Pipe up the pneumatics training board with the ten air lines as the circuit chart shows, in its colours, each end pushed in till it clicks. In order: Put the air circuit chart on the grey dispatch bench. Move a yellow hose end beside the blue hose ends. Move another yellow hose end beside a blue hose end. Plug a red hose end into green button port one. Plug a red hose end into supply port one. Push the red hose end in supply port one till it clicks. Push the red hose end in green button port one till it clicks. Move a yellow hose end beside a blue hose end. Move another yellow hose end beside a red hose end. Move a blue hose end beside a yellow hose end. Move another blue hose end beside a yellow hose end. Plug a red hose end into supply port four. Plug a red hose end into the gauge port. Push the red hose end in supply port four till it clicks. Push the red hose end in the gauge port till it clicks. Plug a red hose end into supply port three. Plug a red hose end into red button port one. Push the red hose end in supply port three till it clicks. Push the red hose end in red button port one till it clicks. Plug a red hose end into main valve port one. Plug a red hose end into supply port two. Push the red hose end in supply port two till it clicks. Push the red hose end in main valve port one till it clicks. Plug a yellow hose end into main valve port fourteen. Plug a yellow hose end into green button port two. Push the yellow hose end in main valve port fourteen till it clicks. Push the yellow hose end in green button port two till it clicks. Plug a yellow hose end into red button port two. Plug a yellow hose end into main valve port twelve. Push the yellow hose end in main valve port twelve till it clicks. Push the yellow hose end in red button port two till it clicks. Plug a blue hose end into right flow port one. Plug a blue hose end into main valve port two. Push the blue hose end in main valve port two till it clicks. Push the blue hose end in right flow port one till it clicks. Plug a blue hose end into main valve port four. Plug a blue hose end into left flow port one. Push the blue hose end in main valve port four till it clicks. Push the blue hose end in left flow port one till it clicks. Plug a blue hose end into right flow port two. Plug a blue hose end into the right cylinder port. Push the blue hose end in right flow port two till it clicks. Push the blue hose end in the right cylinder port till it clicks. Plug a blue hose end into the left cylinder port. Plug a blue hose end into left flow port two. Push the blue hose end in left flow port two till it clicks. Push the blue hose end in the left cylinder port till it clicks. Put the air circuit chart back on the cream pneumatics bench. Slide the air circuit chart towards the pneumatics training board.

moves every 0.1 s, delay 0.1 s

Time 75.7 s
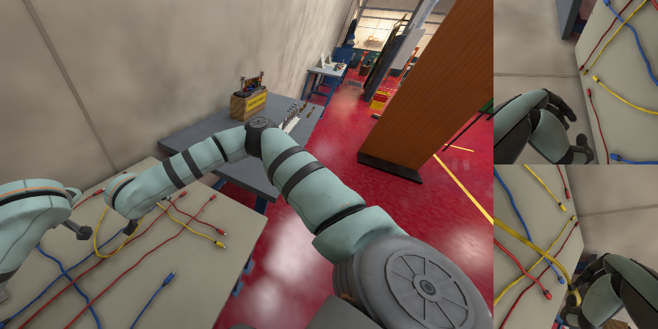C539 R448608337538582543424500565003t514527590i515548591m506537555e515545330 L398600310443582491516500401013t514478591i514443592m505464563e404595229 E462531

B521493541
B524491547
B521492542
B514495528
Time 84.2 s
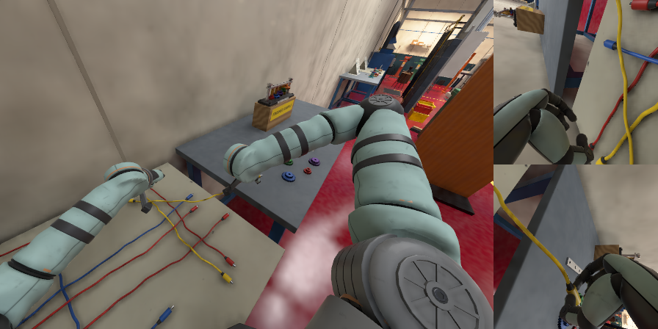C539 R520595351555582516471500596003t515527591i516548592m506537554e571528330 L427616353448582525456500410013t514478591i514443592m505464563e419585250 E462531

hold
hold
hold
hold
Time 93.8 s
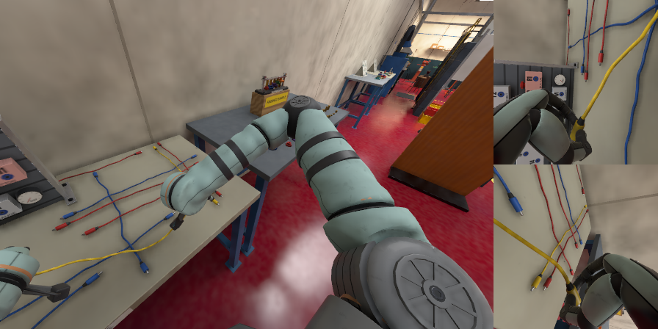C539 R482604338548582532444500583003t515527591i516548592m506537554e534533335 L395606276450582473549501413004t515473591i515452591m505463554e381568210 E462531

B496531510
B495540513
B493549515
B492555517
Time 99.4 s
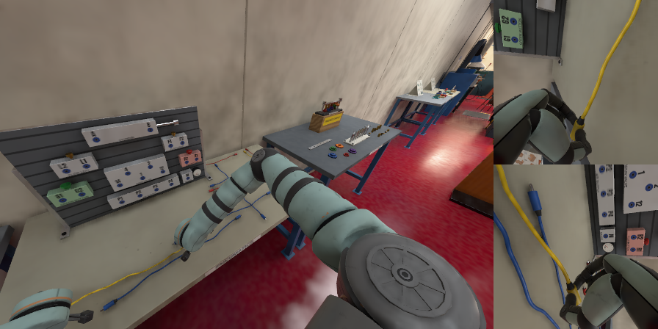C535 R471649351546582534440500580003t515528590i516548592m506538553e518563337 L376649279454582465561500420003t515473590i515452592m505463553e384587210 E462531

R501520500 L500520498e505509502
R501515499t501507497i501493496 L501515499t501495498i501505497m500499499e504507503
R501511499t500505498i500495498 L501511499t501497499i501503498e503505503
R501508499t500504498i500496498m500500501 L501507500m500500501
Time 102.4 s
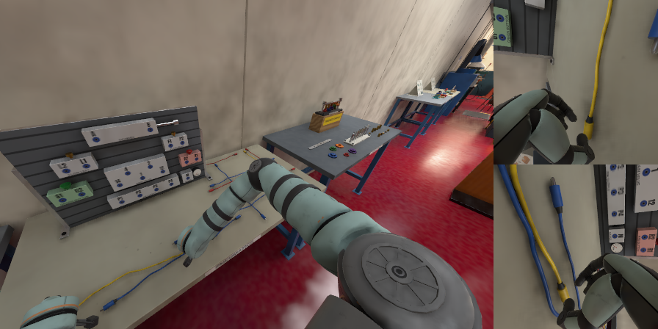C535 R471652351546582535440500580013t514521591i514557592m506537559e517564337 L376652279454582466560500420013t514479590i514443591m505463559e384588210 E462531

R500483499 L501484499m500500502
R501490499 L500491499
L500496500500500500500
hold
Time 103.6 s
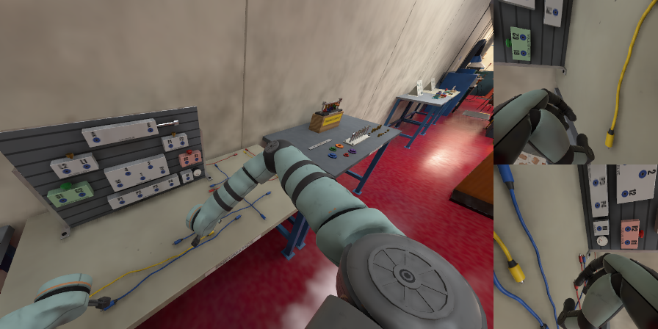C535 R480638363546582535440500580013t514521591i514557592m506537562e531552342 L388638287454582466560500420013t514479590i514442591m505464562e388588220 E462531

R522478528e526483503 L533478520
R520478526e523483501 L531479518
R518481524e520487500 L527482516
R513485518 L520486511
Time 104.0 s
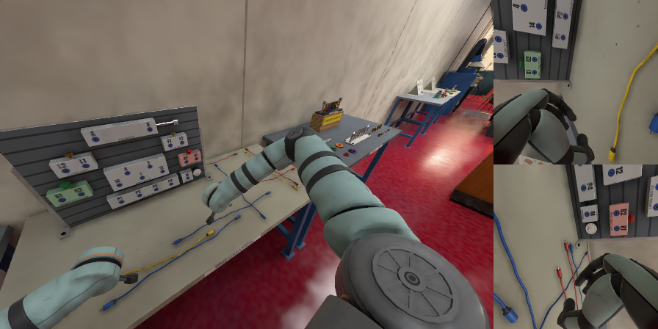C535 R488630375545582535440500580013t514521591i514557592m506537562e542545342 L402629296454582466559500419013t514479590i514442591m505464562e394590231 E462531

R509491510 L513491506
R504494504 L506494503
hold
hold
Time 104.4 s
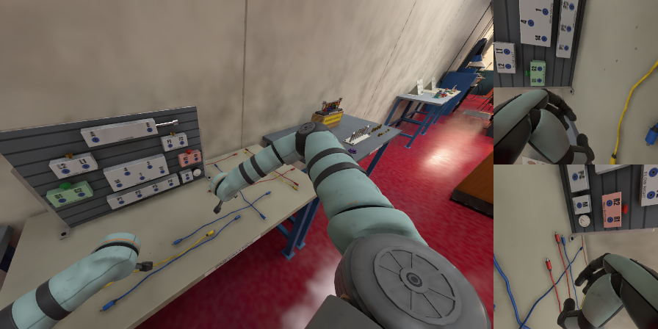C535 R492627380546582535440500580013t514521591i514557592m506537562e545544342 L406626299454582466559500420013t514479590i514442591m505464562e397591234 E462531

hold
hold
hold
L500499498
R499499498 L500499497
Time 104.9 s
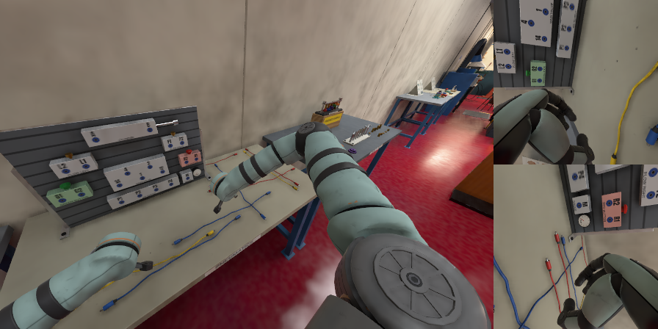C535 R492627380546582535440500580013t514521591i514557592m506537562e545544342 L406626299454582466559500420013t514479590i514442591m505464562e397591234 E462531

hold
hold
hold
R500498498500499500500e505509501
Re514522502
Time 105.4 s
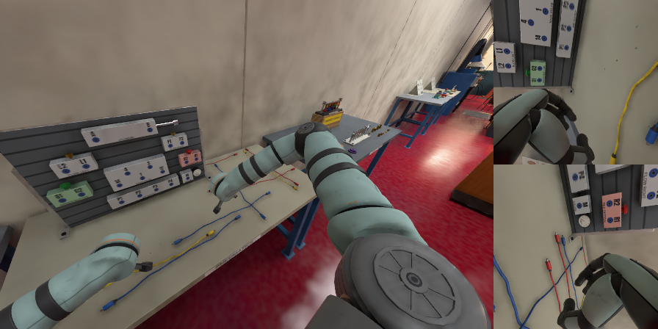C535 R491627379546582535439500580013t514521591i514557592m506537562e546545342 L406627299454582466559500420013t514479590i514442591m505464562e397591234 E462531

Re518530501 Le499496502
Re518534499
Re517536497 L500498499
Re514537496
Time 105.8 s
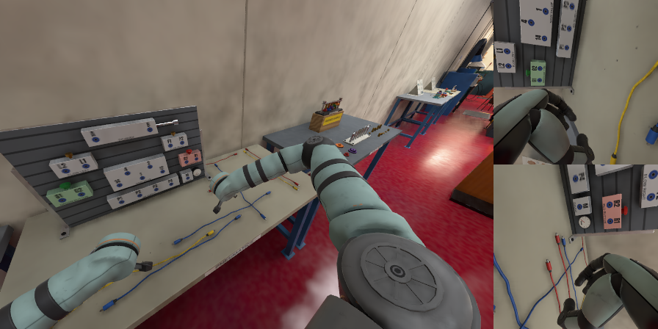C535 R491627379546582535439500579013t514521591i514557592m506537562e554559342 L406627299454582466559500420013t514479590i514442591m505464562e396590234 E462531

R500499499e511537494
Re509538492
Re507540490
Re504542487
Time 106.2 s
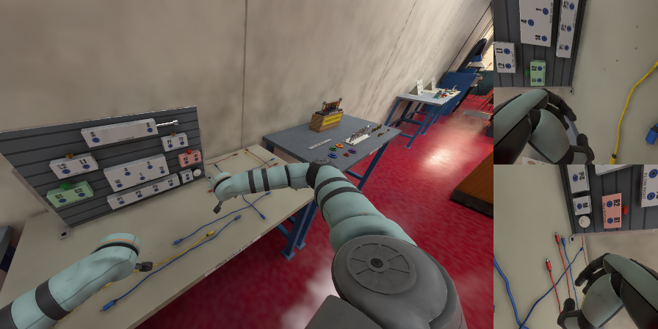C535 R491627380546582534439501579013t514521591i514557592m506537562e559575339 L406627299454582466559500420013t514479590i514442591m505464562e396590234 E462531

Re501543484
Re497543482
Re493543480
R499499498501500500500e492535482
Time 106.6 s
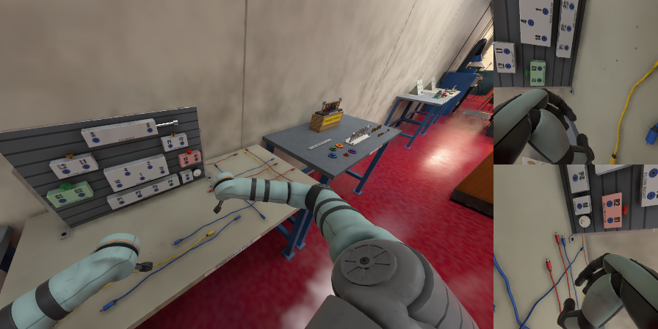C535 R491627380545582534439501579013t514521591i514557592m506537562e558594331 L406627299454582466559500420013t514479590i514442591m505464562e396590234 E462531

Re494518490
hold
hold
R500498499
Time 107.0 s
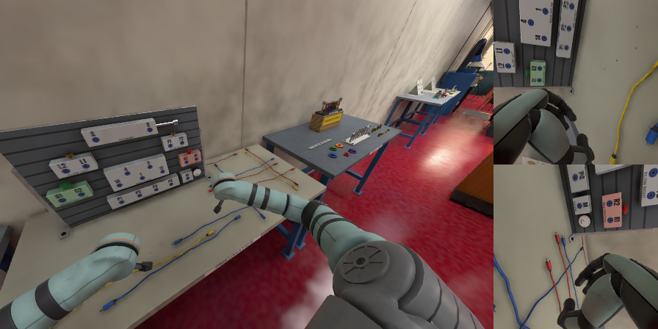C535 R491627380545582535439500579013t514521591i514557592m506537562e557598328 L406627299454582466559500420013t514479590i514442591m505464562e396590234 E462531

R500498499
B502497500
B505490500
B508481500
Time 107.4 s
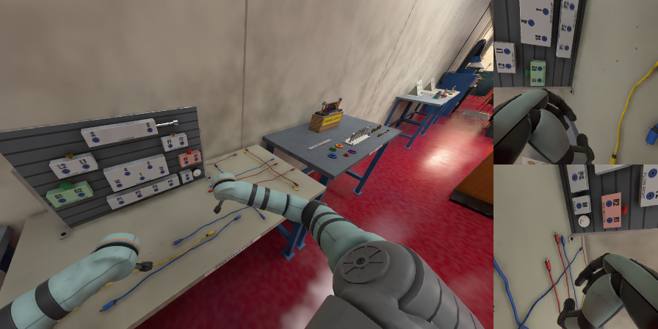C535 R492626380545582535439500579013t514521591i514557592m506537562e558598329 L406627299454582466559500420013t514479590i514442591m505464562e396590235 E462531

B512473500
B517465500
B520458500
B522452500
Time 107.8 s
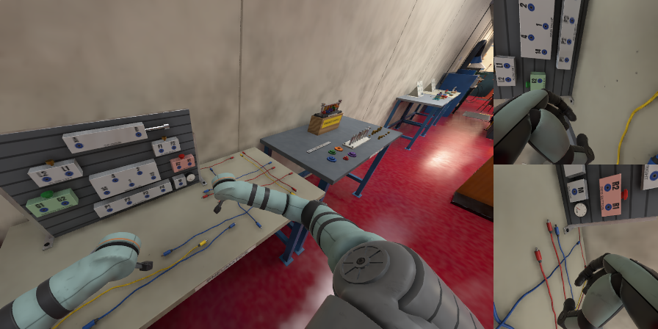C535 R491627380545582535439500579013t514521591i514557592m506537562e558598329 L406627299454582466559500420013t514479590i514442591m505464562e397590235 E462531

B524447500
B526443500
B528440499
B529439499
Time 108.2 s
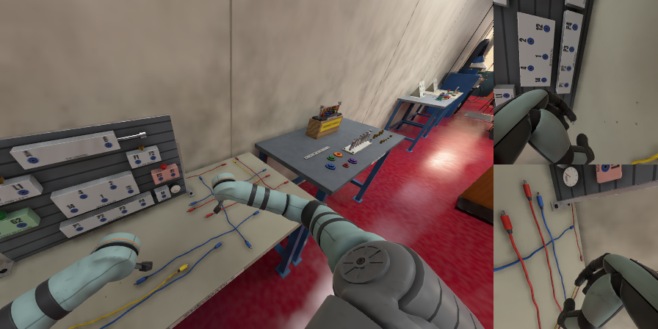C535 R491626380545582535439500579013t514521591i514557592m506537562e558598329 L406627299454582466559500420013t514479590i514442591m505464562e396590235 E462531

B528439500
B528439500
B527442500
B525446500
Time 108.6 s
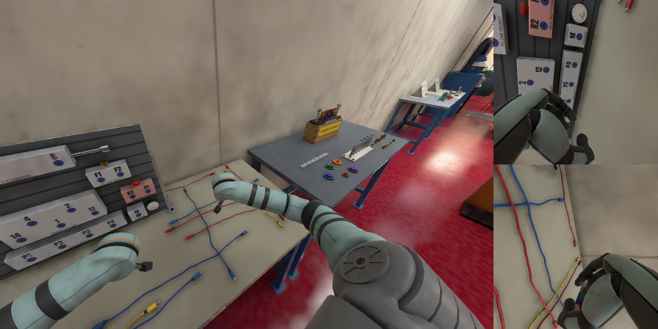C535 R491627379545582535439500579013t514521591i514557592m506537562e557598328 L406626298454582466559500420013t514479590i514442591m505464562e396590234 E462531

B523450500
B521455500
B518462499
B514470499
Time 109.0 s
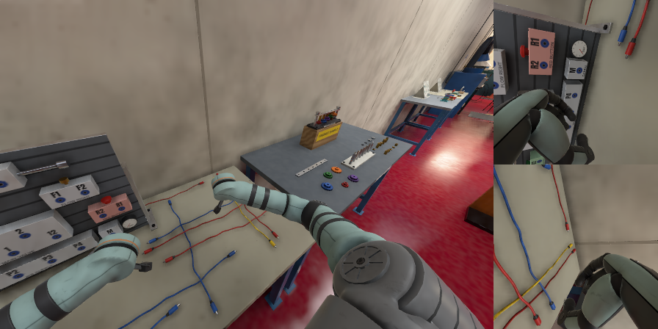C535 R491627379545582535439500579013t514521591i514557592m506537562e557598327 L406627298454582466559500420013t514479590i514442591m505464562e395590233 E462531

B510478500
B506486500
hold
hold
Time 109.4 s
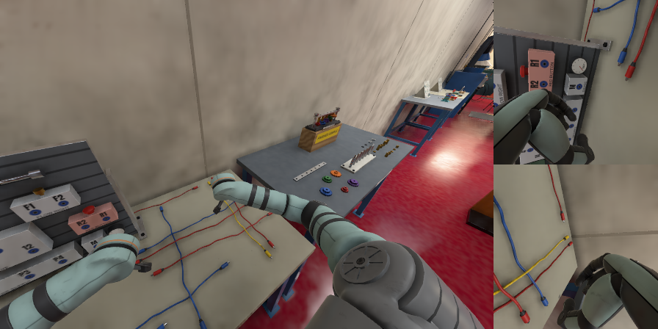C535 R491627379545582535439500579013t514521591i514557592m506537562e557598327 L406626298454582466559500420013t514479590i514442591m505464562e395590233 E462531

hold
hold
hold
hold
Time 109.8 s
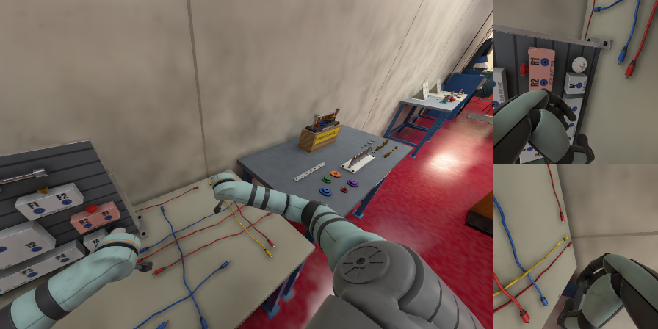C535 R491627380545582535439500579013t514521591i514557592m506537562e558598329 L406627299454582466559500420013t514479590i514442591m505464562e396590235 E462531

hold
hold
hold
R504502501 L501502503
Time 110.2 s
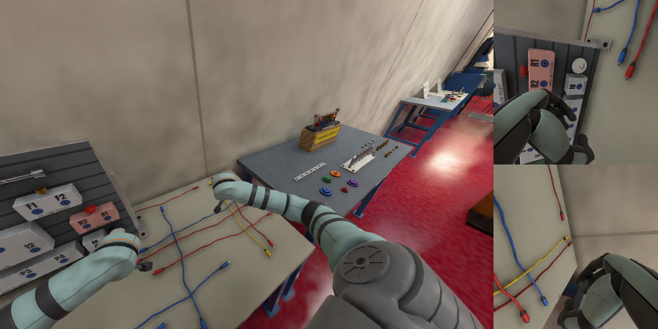C535 R491627380545582535439500579013t514521591i514557592m506537562e557598328 L406627299454582466559500420013t514479590i514442591m505464562e396590234 E462531

R510507505 L502507509500501500500
R517514510 L504514517
R523520513500499500500 L506520524500501500500
R527524515 L507525528501502500500
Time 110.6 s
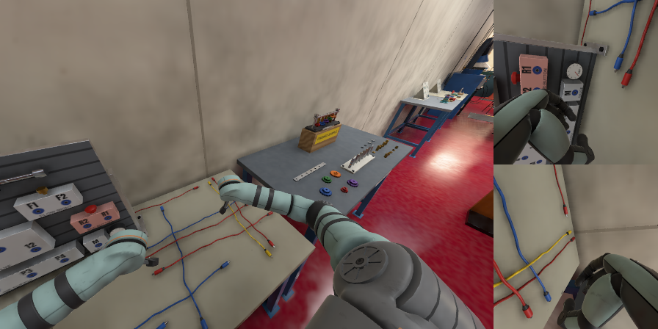C535 R498633384545582535439500579013t514521591i514557592m506537562e564597328 L408633306453582466559500419013t514479590i514442591m505464562e401590240 E462531

R529527516 L507528528501503500500
R525528514 L505528524
R520527510 L504527520
R513520506501499500500 L503521513
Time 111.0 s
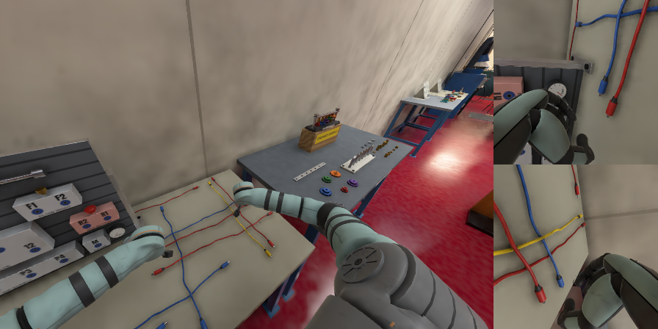C535 R508645390545582535439500579013t514521591i514557592m506537562e569597326 L410644317452581466557500418013t514479591i514442591m505464562e408591246 E462531

R507512503 L502513506
R503505500 L500506502
R501500499 L500501499501501499500
hold
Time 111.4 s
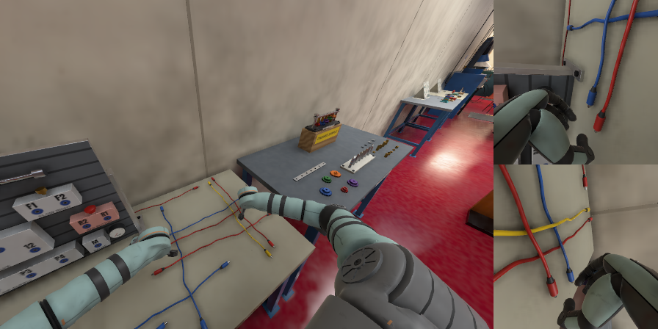C535 R511650392545582536438500578013t514521591i514557592m506537562e571598324 L410650320453582467557500418013t514479591i514442591m505464562e413592250 E462531

hold
R499502498 L500503499
R499507498 L500507499500499500500
R499511498499501500500 L501511500
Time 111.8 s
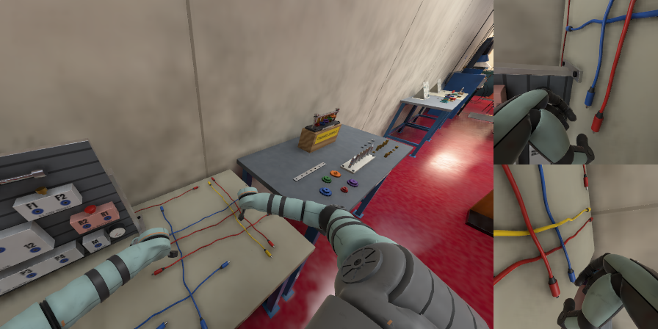C535 R511652391545582536438500578013t514521591i514557592m506537562e570599324 L410652320453582467557500418013t514479591i514442591m505464562e414593250 E462531

R498513498e493503500 L501514500500499500500
R498512498 L500513499
R500510499 L500510498
R500507499 L500507498
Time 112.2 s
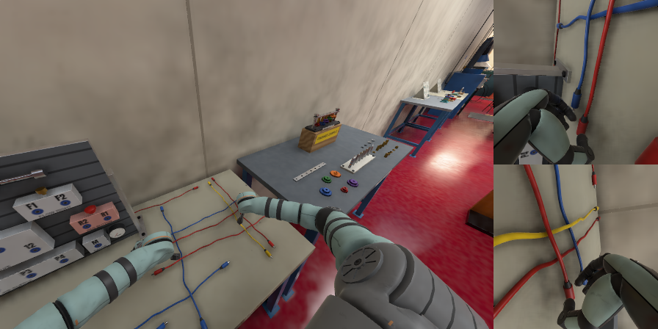C535 R510658391545582535439500579013t514521591i514557592m506537562e568600324 L410658320453582467558500418013t514479591i514442591m505464562e417594250 E462531

R500504498 L500504499
hold
L500502499i500500501
L500502499
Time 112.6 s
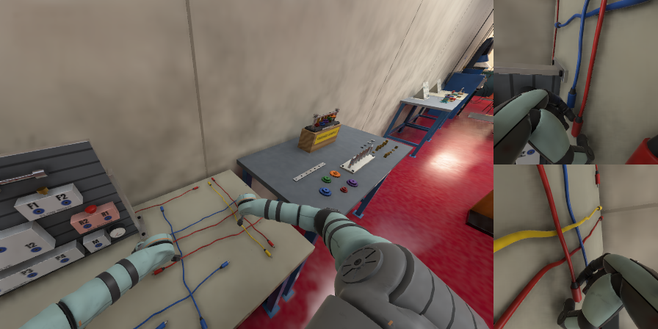C535 R510660392545582535439500579013t514521591i514557592m506537562e567601324 L410659321453582468558501418013t514479591i514443591m505464562e418595251 E462531

Li500499501
hold
Li500498501
Rt500503500i500497500 Lt500497500i500502501
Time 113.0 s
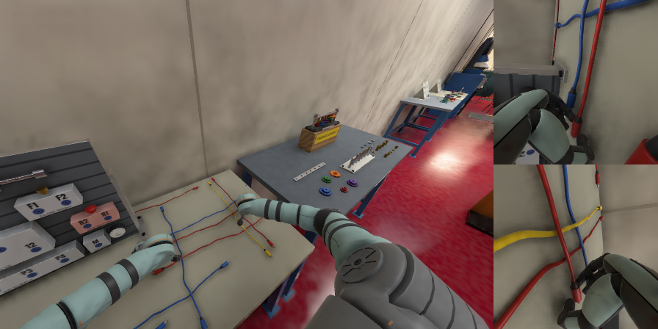C535 R510660392545582535439500579013t514521591i514557592m506537562e567601324 L410659321453582468558501418013t514479591i514444591m505464562e418595251 E462531

R499498499t500505500i500495500 L500500499t500495500i500504501
R499497499 L500499499499499500500
Ri501495500 Lt500496500i500505500
Rt501502500i501495500 Li501506500
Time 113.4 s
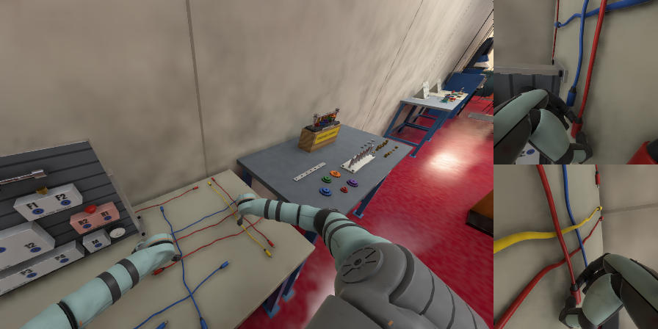C535 R510659391545582535439500579006t514526591i515552592m506537562e567601324 L410659320453582467558501419006t514474591i515447592m505464562e419595251 E462531

Ri501495500
Ri500499500 Lt500498500i500505500
R500498499t500501498i500498498 Lt500500499i500502499
Rt500504497i501496497m500500498 Lt501497497i501504497m500500498
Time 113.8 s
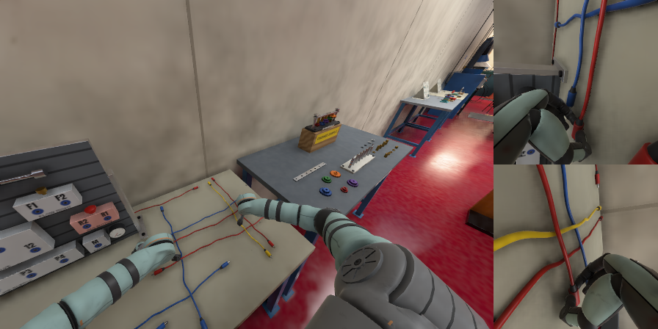C535 R510659391545582535439500579004t515526591i515549592m506537562e567601324 L411659320453582467558501419004t514473591i515451592m505464562e418595251 E462531

Rt500506497i501493496m500500497 Lt501494496i501506495m500500497e499497502
R500496499i501494497 L500497498i501506497
R499492498500499500500t501507498i501493497m500500497 L500493498500501500500t501494498i501506498m500500497
R497488495500498500500 L499488497500502499500t500497499i500504499
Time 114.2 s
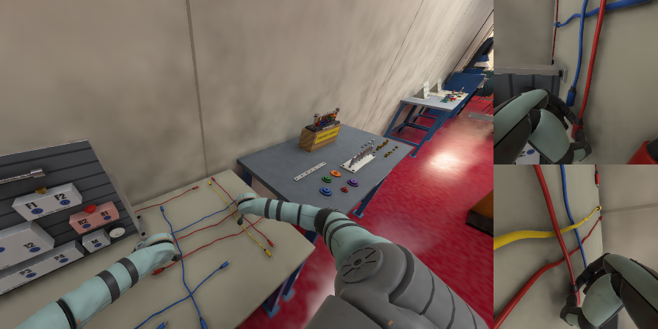C535 R511658391545582535438500579003t514527590i515548591m506537559e568601323 L411658320453582467558500419003t515473589i515452591m505463559e418594251 E462531

R491483489500494500500m500500497 L497483494499506499500t500497500i500503499m500500497
R484477482499489499500i502492496 L495478490499511499500
R477474474498484499500 L493475485499515498500t500497499m500500498
R471473469497480499500m500500498 L492474481498519498500t501496498i501504498m500500498
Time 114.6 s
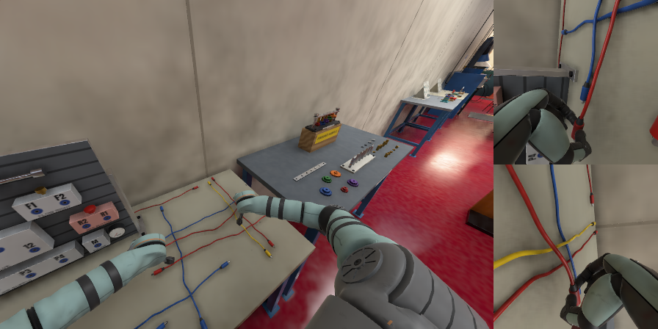C535 R505651386541582539429502570003t515527590i516548591m506537556e570598324 L409651317450582472547499412003t515473590i515452592m505463556e410592247 E462531

R468473466497478499500e501485509 L491474480497521498500t500495498i501505497e462476475
R467473465497478498500 L491474480497522497500t500494498i501506497m500499498
R467473465497477498500t501507497i500493496m500501498 L491473480497522497500
R466473465497477498500 L491473480497522498500t501493497i502507496
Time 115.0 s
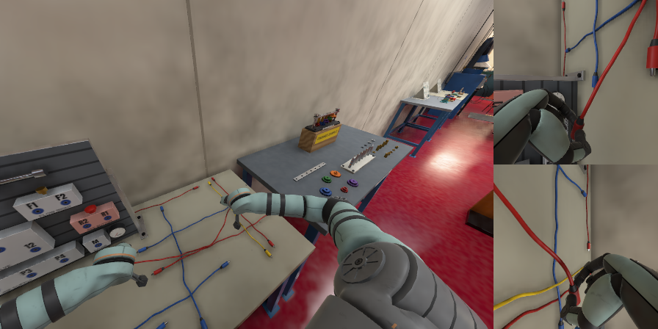C535 R489638370527583549408506539003t515527590i517548591m506537554e571592328 L405639309446583488512494401003t514473590i515452592m505463554e390580232 E462531

R466472464497477498500 L490473480496522498500
R467473465497477497500 L490473480496522498500t501492497i501508496m500500499
R467473465497477497500 L490473480497523499500
R466473465498477497500 L490473480497523499500
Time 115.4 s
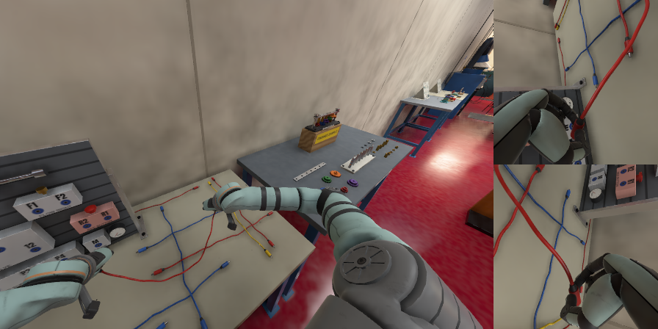C535 R474627355513584553401512505003t515527590i516548591m506538553e564587333 L401627301446584503478489403003t515472590i515452592m505462553e380567218 E462531

R466472465498477497500 L490473480496522499500
R467473465498477497500 L490473481496522499500
R469474468499478498500 L491475483497520500500
R473477472499481498500 L492477485497518500500
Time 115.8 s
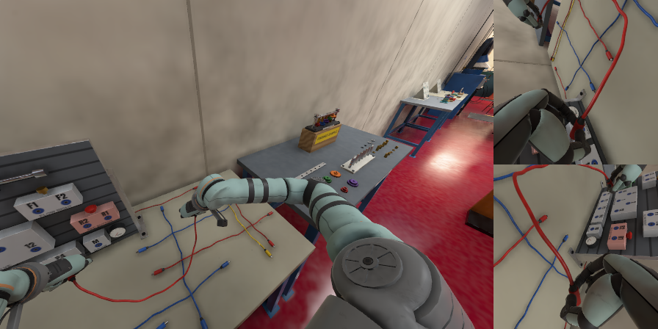C535 R459616341498585553405516472003t515527590i516548591m506538553e553582338 L397616294449584516448485416003t515472590i515452592m505462553e376554205 E462531

R480483479499486498500 L494483488497514500500e499477484
R488489486499491499500 L496488493498509500500
R495494493 L499493497499504499500t501494497
R499497498499498500500 Lt501496499i501505498
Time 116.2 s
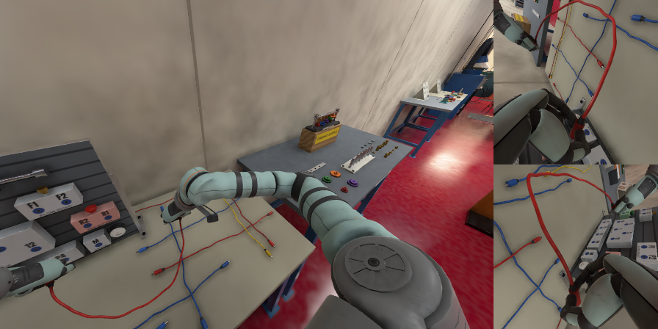C535 R453611334492585552411517458003t515527590i516548591m506538553e546579339 L395611290452585521436483425003t515472590i515452592m505463553e376547200 E462531

Lt501497499i501504498m500500501
Lt500497499
Lm500500502
hold
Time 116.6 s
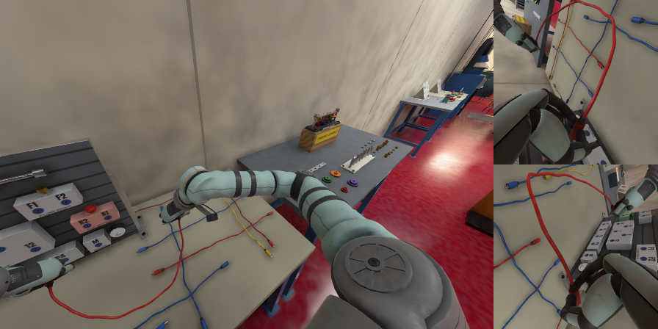C535 R452611334492586551411517457003t515527590i516548591m506538553e546579339 L395611290452585521436483425003t515473591i515452592m505463553e376547200 E462531

hold
R502499500 L501499500
hold
hold
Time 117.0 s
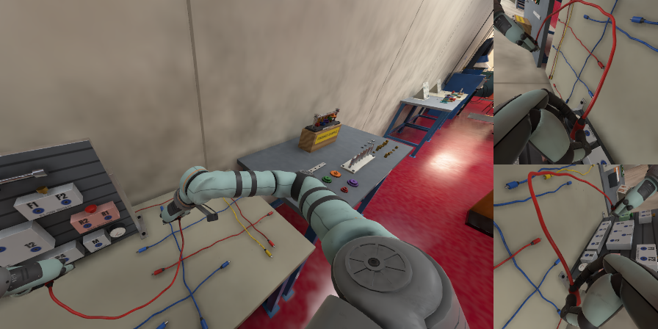C535 R453611335492586551411517457003t515527590i516548591m506538553e546579339 L395612290452585521436483425003t515473591i516452592m505463555e376547200 E462531

R501498499
hold
B500502500
B501508500
B501517500
